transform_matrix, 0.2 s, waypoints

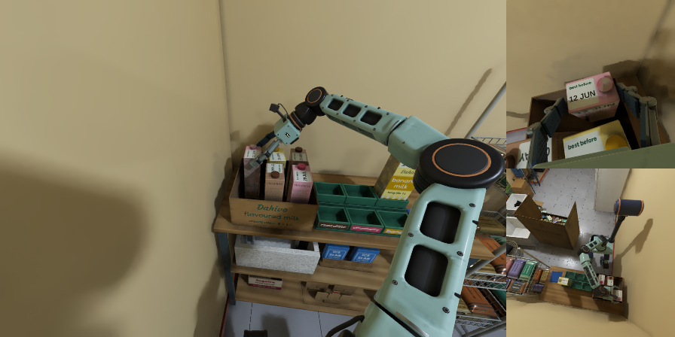R 597 168 195, 3 69 -72, 100 -4 0, 104. Base. Head 4 35. Camera 8 140 552, 81 5 -58, 6 -100 0
matrix: 0.025 0.999 0.026 0.597 0.718 -0.036 0.695 0.168 0.695 0.001 -0.719 0.195; gripper: 0.104
base: 0.000 0.000 0.000
head: 0.063 0.619

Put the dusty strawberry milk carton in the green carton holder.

matrix: 0.032 0.999 0.023 0.597 0.719 -0.039 0.694 0.168 0.695 -0.005 -0.719 0.196; gripper: 0.079
head: 0.068 0.622
